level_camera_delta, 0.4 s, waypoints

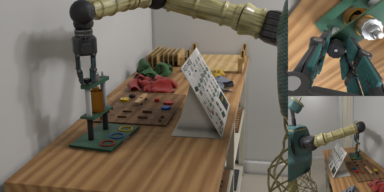R -219 394 1646, 0 100 1, 97 0 26, 28. Base. Camera 643, -1 27 96, 100 4 0

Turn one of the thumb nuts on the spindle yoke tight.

R500499501500408499510 B500500500
